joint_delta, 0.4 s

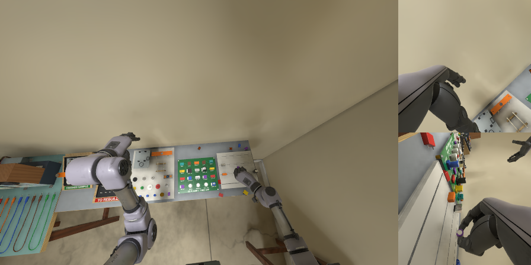R joints -27 21 97 101 -25 -143, 351 -277 54, 75 -12 -65, 34 91 23, 2, tips 14 35 123, 22 59 125, 5 44 67, -11 40 59, -27 38 54. L joints 8 -1 139 2 -106 -9, 427 265 373, 7 6 -100, -99 15 -5, 96, tips 15 12 123, 26 -105 124, 5 -106 125, -16 -106 122, -40 -102 103. Torso joints 738. Base. Head -6 64. Camera 221 -6 930, 43 -4 -90, -10 -100 0

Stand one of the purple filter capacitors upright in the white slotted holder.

R477452579192485916498t503510498i499490496m500500496r500501498l500501498 L500499500499500499500t500500500l500500500 B500500500
